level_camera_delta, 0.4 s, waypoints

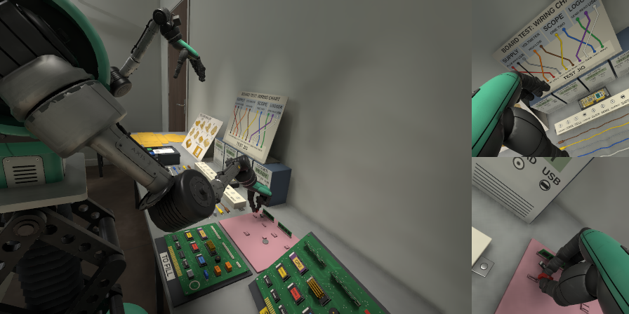R 117 437 720, 1 100 -1, 89 0 46, 0, tips 15 38 124, 16 54 125, 7 44 68, -10 40 60, -21 39 54. L -190 -20 931, 0 100 0, -82 -1 -57, 96, tips 15 12 123, 21 -106 124, 4 -106 125, -13 -107 122, -28 -104 102. Base. Camera 478, 3 31 95, 100 -9 0

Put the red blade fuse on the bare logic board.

R477476421501501498500t501512495i502488495m500500496r500501497l500501498 L500500499
